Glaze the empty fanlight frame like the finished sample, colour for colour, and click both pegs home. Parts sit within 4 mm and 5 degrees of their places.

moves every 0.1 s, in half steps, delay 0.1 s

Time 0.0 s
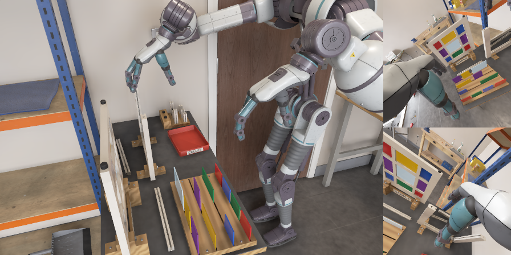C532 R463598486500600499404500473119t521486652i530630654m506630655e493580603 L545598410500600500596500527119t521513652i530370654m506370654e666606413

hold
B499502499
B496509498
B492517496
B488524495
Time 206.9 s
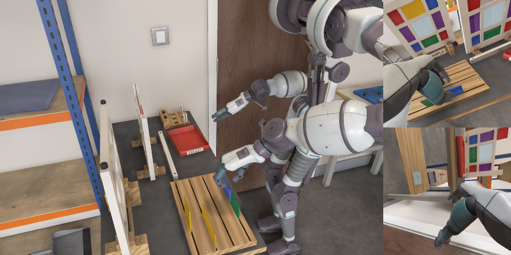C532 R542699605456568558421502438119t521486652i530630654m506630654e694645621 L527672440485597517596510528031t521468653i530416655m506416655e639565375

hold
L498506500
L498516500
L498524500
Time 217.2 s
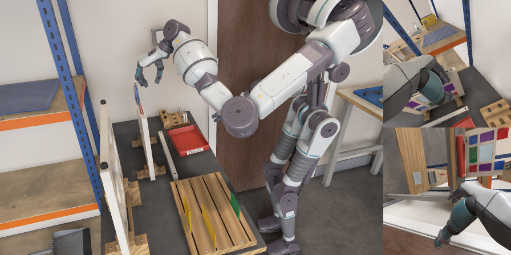C532 R542699605456568558421502438119t521486652i530630654m506630654e694645621 L456621548494598519597501525032t521468653i530416655m506416655e538619455

L555576559494500496500
L555576559492500498500
L553574557492500498500
L553576557494500498500
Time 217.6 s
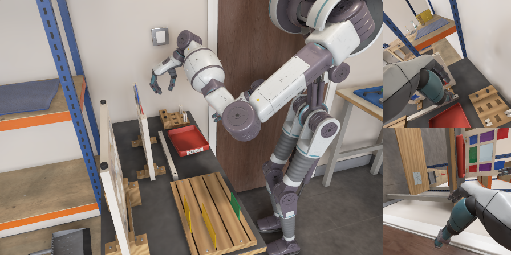C532 R542699605456568558421502438119t521486652i530630654m506630654e694645621 L468638560496599514597500525032t521468653i530416655m506416655e541628463

L553578557494500498500e515532538
L555578557492500496500e513528542
L553576555492500498500e515530544
L551578555494500498500e521532544
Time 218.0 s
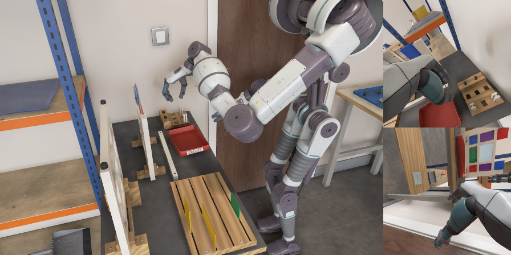C532 R542698605456568558421502438119t521486652i530630654m506630654e694645621 L479654572498600508597499526032t521468653i530416655m506416655e544635472

L539578541496500498500e521530532
L527572527e522526518
L516560510498500500500
L504540502
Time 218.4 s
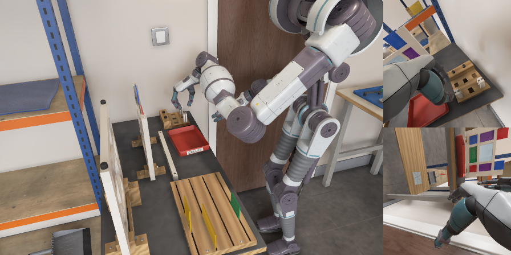C532 R542699605456568558421502438119t521486652i530630654m506630654e694644621 L487671580499600505597499526032t521468653i530416655m506416655e549641477

L500522502
L500512500
L500504500
hold
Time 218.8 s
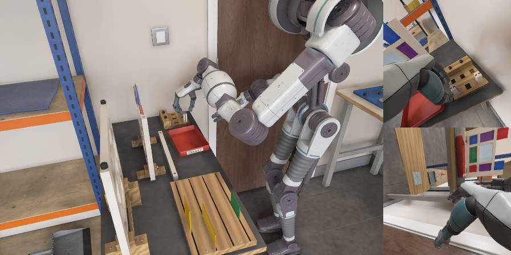C532 R542699605456568558421502438119t521486652i530630654m506630654e694645621 L487675580499600505597500526032t521468653i530416655m506416655e550642477

hold
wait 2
L498508500
L498518500
L500526500
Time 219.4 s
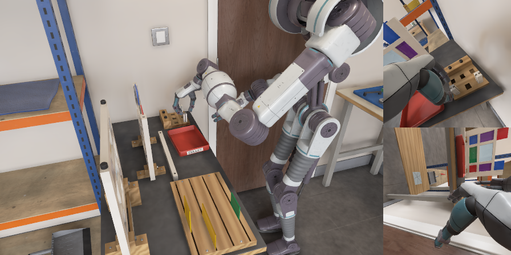C532 R542699605456568558421502438119t521486652i530630654m506630654e694644621 L487677580499600505597499526032t521468653i530416655m506416655e550642477

L500526500
L500524500
L500520500
L500512500
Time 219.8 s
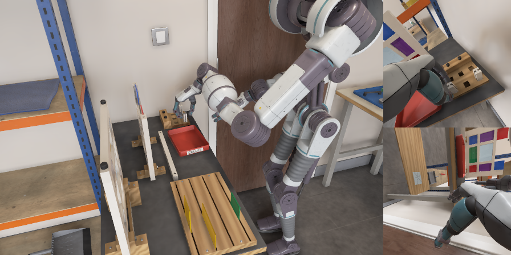C532 R542699605456568558421502438119t521486652i530630654m506630654e694644621 L487682580499600505597500526032t521468653i530416655m506416655e552644477

hold
hold
Lt508492501i500508500
Li501511500
Li501511499
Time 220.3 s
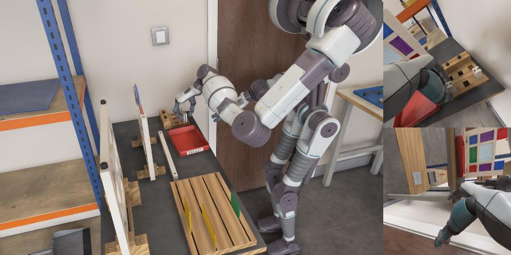C532 R542699605456568558421502438119t521486652i530630654m506630654e694644621 L487683580499600505597500526024t527463654i530422655m506416655e552644477

Li500514497
Lt502496499i499515495
Lt503494498i499515495
Lt504489496
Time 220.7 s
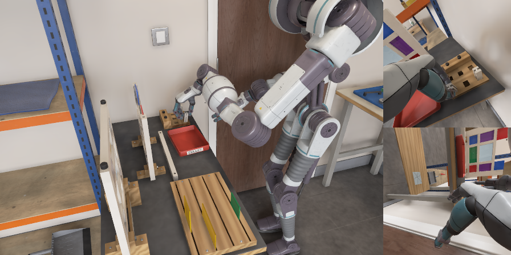C532 R542699605456568558421502438119t521486652i530630654m506630654e694644621 L487683580499600505597500526022t529465655i530430654m506416655e552644476

Lt504485496
Lt503481495
Lt504477494
hold
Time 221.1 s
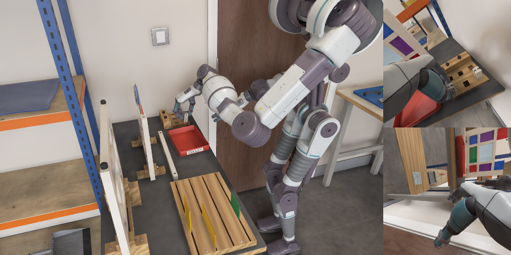C532 R542699605456568558421502438119t521486652i530630654m506630654e694644621 L486683580499600505597500526020t531463654i530429654m506416655e552644476

hold
L500484500e492492500
L498464498e486486498
L492442486e482480488
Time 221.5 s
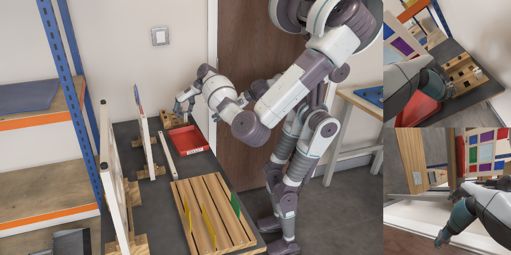C532 R542699605456568558421502438119t521486652i530630654m506630654e694645621 L486679580499600505597500526019t532460654i531426655m506416655e551642476

L485432466e480476476
L475424445e481470460
L469424433e481468450
L463424427502500498500e483466444
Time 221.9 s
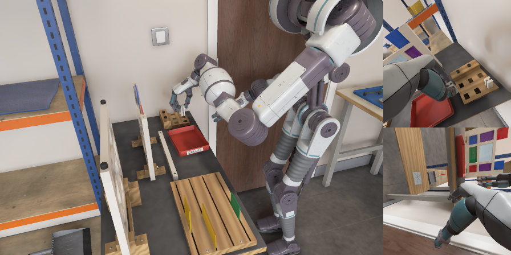C532 R542699605456568558421501438119t521486652i530630654m506630654e694644621 L482663570499600505597500526019t532460654i531426655m506416655e547636468

L464428425502502498500e485466442
L462428423e489462442
L462432421500502500500e491462442
L462434419502502500500e495462440
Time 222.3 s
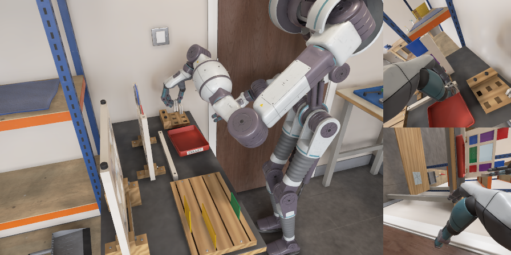C532 R542698605456568558421501438119t521486652i530630654m506630654e694645621 L474648553499600507597499524019t532460654i531426655m506416655e545629455

L460440419502502498500e497464440
L458438417e499462444
L458440417502502500500e501462444
L458444415502502500500e505462442
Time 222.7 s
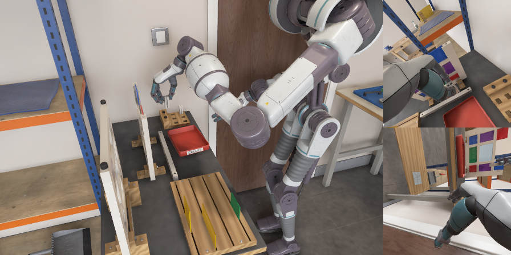C532 R542699605456568558421501438119t521486652i530630654m506630654e694644621 L465634535500600508597499523019t532460654i531426655m506416655e545621443

L458450411502502498500
L458448409
L458456409
L456458409502502500500
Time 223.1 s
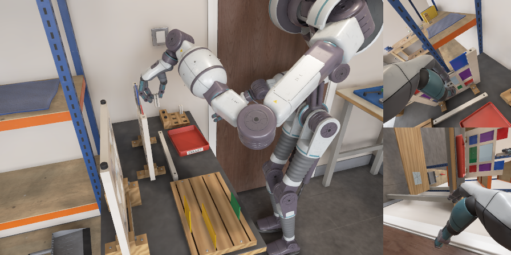C532 R542699605456568558421502438119t521486652i530630654m506630654e694644621 L457624516501600509598497522019t532460654i531426655m506416655e547613432

L456460409
L460472415e515470456
L467488427
L477508450
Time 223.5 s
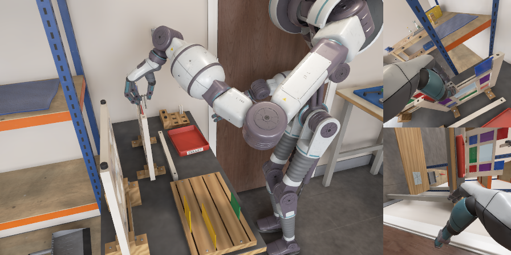C532 R542699605456568558421502438119t521486652i530630654m506630654e694644621 L448618498501599510598497521019t532460654i531426655m506416655e550607423

L485524472
L492522490
L496510496
hold
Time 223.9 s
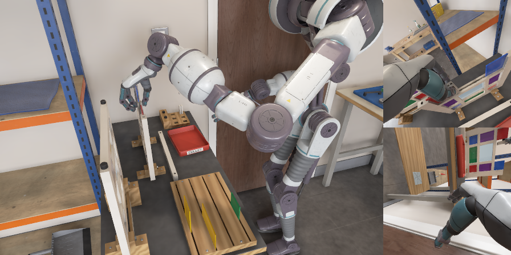C532 R542699605456568558421502438119t521486652i530630654m506630654e694645621 L446621494501599510598497521019t532460654i531426655m506416655e552608421

hold
hold
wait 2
L506506498498510502500
L510508494496518506500
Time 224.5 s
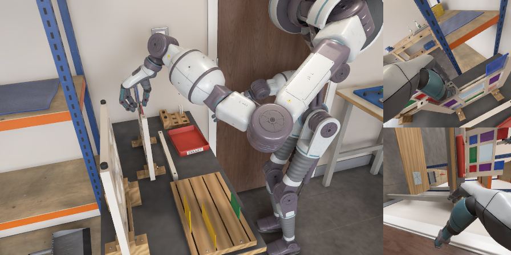C532 R542699605456568558421502438119t521486652i530630654m506630654e694645621 L446621494500600510598498520019t532460654i531426655m506416655e552609421

L508508490498514504500
L504504490
L500502492
L500502494
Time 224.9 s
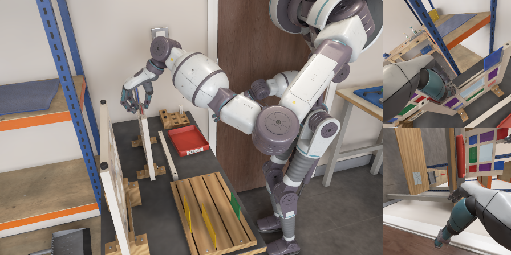C532 R542699605456568558421502438119t521486652i530630654m506630654e694644621 L448623492499600508599500512019t532460654i531426655m506416655e555609418

L502500494498500500500
L502500494
L502500494496500500500
hold
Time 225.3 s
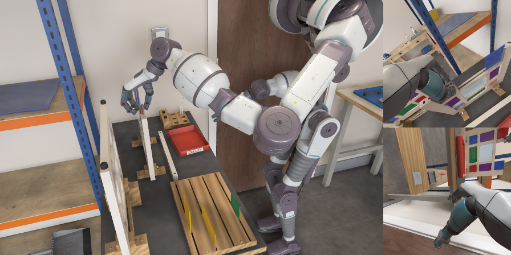C532 R542699605456568558421502438119t521486652i530630654m506630654e694644621 L448623491499600507599500512019t532460654i531426655m506416655e556609417

L500502496496502500500
L500502496498504498500
hold
L500500500500500500500
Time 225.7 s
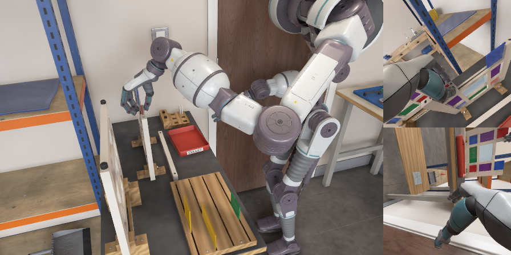C532 R542699605456568558421502438119t521486652i530630654m506630654e694645621 L448623490500600505599499510019t532460654i531426655m506416655e556608417

hold
hold
hold
Lt502514500i500491500
Lt503516499
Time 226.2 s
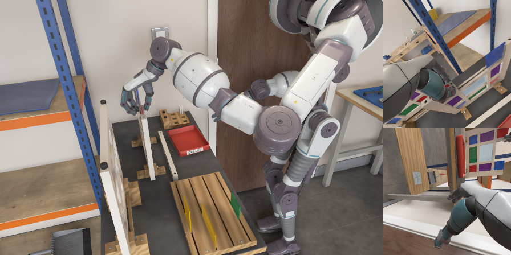C532 R542699605456568558421502438119t521486652i530630654m506630654e694644621 L448623490500600505599500510019t533460654i531426655m506416655e556608417

Lt505516499
Lt500509499i500493500
Lt496498501i500497500
Lt495494501i499499500
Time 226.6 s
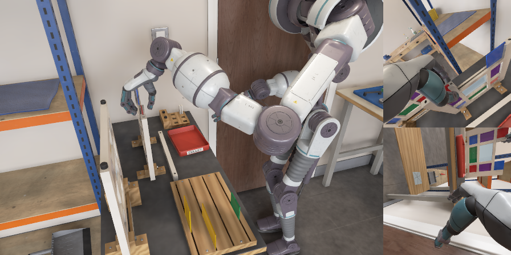C532 R542699605456568558421502438119t521486652i530630654m506630654e694644621 L448623490500600505599500510040t535476653i531416655m506416655e556608417

Lt496494501
Lt498496500
hold
hold
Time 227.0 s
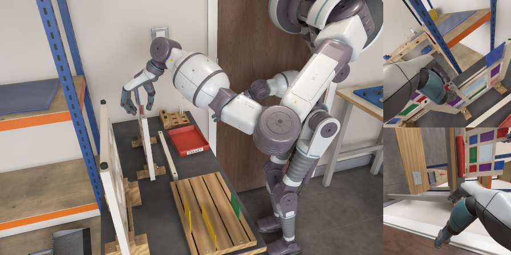C532 R542699605456568558421502438119t521486652i530630654m506630654e694644621 L448623490500600505599500510033t531470654i530416655m506416655e556608417

L500484500
L500466502
L504454514
L509458528502500500500
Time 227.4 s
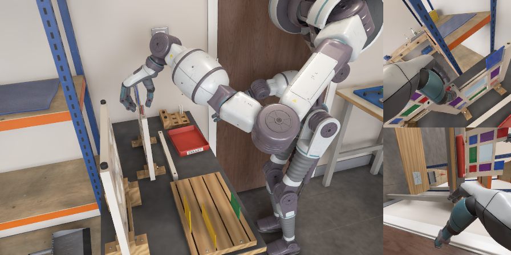C532 R542698605456568558421502438119t521486652i530630654m506630654e694645621 L448618491500600505599500510033t531469654i530416655m506416655e554606418

L515478556506498500500e480498522
L522502580508496500500e479514534
L526520597508496500500e479530544
L530524603510494502500e481536550
